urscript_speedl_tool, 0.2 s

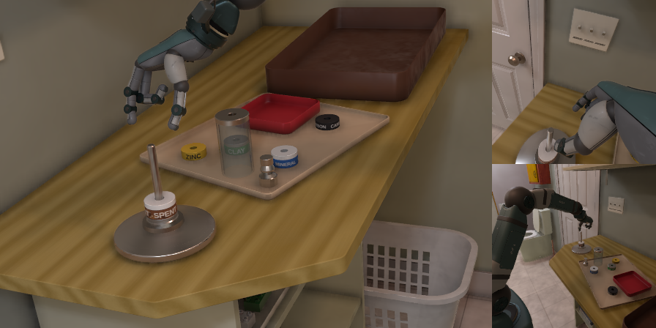R -174 383 1017, -23 88 -41, -87 0 49, 39, tips 15 10 124, 15 84 125, 6 44 74. Base. Camera 565, -4 42 91, 100 10 0

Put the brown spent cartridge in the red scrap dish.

speedl(in_tool([0.072, -0.038, 0.055, 0.08, 0.04, -0.12]), a=5)
rq_move(152)
set_thumb([0.000, 0.000, 0.000])
set_index([0.000, 0.000, 0.000])
set_middle([0.000, 0.000, 0.000])
set_base([0.000, 0.000, 0.00])
